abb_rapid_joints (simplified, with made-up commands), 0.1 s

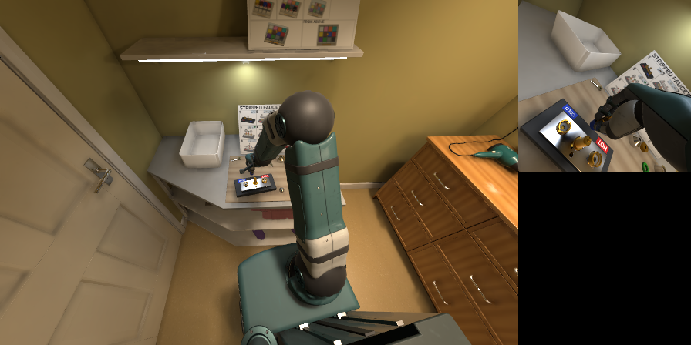R joints -7 29 123 -8 0, 565 78 137, 0 0 -100, 99 13 0, 2, tips 16 38 124, 24 54 125, 6 56 125. Torso joints 655. Base. Head -12 52. Camera 14 157 821, 61 -13 -78, -21 -98 0
MoveAbsJ [-7.1,28.6,122.8,-8.2,-0.3], v10, fine, tool0;
g_MoveTo 1.5;
Set_thumb [15.6,38.4,124.0];
Set_index [24.2,53.9,124.9];
Set_middle [5.8,55.9,125.4];
Set_torso [655.4];
Set_base [0.0,0.0,0.0];
Set_head [-12.1,51.6];

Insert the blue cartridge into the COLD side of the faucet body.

MoveAbsJ [-11.1,29.3,125.4,-11.7,0.3], v300, fine, tool0;
g_MoveTo 0.0;
Set_thumb [15.6,43.9,122.3];
Set_index [23.3,52.1,124.3];
Set_middle [6.3,53.3,124.4];
